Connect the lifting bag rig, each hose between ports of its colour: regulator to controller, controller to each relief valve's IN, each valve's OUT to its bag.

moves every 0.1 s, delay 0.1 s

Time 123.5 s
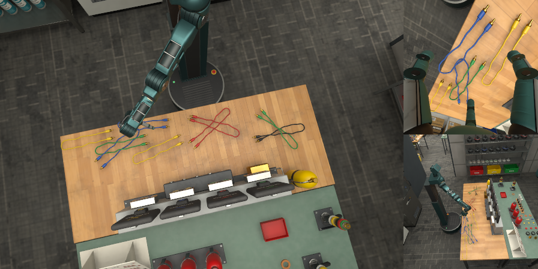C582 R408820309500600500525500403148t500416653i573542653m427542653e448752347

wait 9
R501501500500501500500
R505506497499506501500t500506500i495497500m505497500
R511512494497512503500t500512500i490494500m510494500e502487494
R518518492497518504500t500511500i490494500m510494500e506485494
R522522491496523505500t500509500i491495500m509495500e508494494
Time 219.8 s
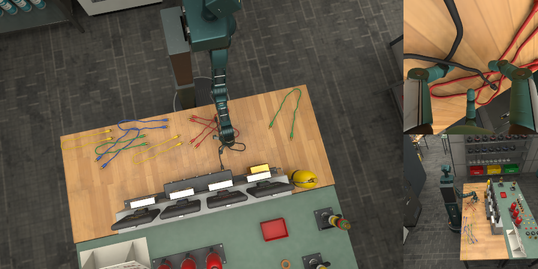C582 R532865297482594528448467579075t500456652i541523652m460523652e525821358

R475501488t500496501
R476501487
R479501486t500495501
R482501485501500501500t500495501
R484501484t500494501
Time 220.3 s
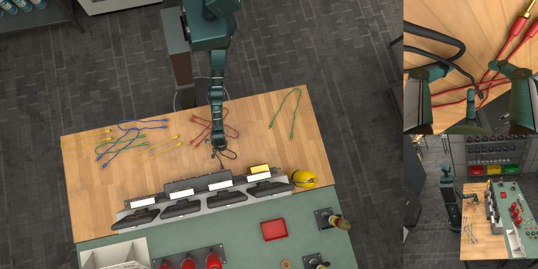C582 R520864291482594528448467578074t500456652i541523652m460523652e520819353

R485501483
R484501483t500493500
R484501483t500492500
R484502484
R486501485t500493501
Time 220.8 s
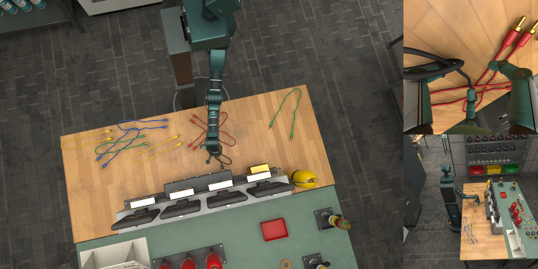C582 R512864282482594529447466578075t500455652i541523652m460523652e517813345

R495500494
R504497503
R507488507
R505480505t500496501
R503484502t500499500
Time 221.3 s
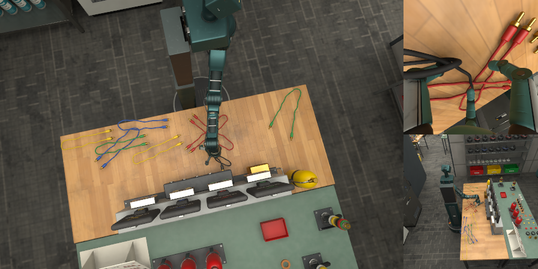C582 R512861282481594529448466578079t500449653i541523652m460523652e517812344

R501493500t500501500
Rt500503499
hold
Rt500503500
Rt500503500
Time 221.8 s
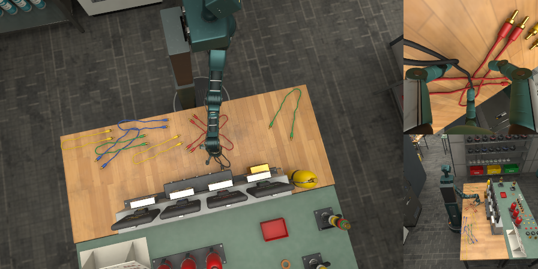C582 R512858282481594529448466578078t500451653i541523652m460523652e517812344

Rt500503500
hold
Rt500502500
hold
R501499502
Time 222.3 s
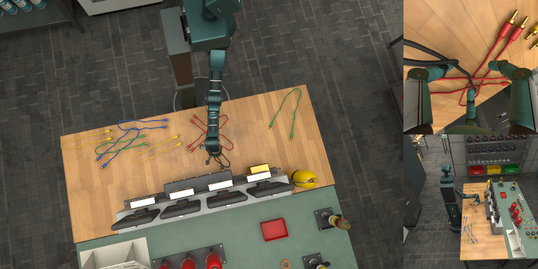C582 R512858282481594529448466578076t500454653i541523652m460523652e517812344

R506497506
R511494511499500500500
R513487516498500500500
R513482518497500499500
R511478517496500499500
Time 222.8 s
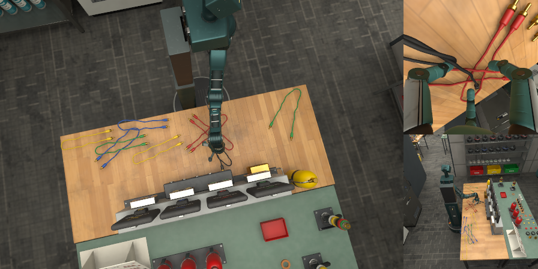C582 R517854287481595526448468579076t500454653i541523652m460523652e519815348

R508475516495500499500
R507474516494501499500t500500499
R506475515494500499500
R505480512495500499500t500499500
R503486508497500499500
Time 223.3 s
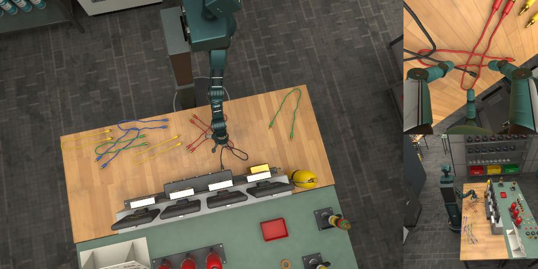C582 R521841296483597515447478582076t500454652i541523652m460523652e520819354

R501493504499500499500
hold
hold
hold
R500496500e500496499
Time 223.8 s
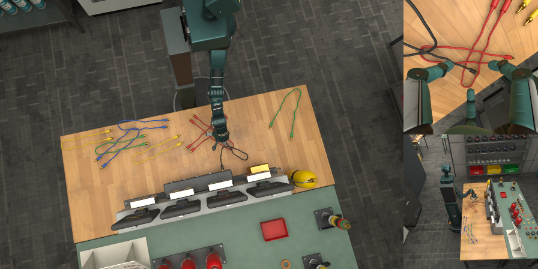C582 R522838297485598513447480582076t500454652i541523652m460523652e520820355

R500489500e500489500
R500482500e500482500
R500479500e500479500
R500481500e500480501
R500488500e500487501
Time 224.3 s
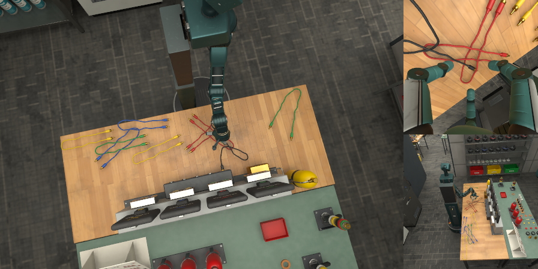C582 R522830297485598513447480582076t500454652i541523652m460523652e520813355

hold
hold
hold
hold
hold
B492500500
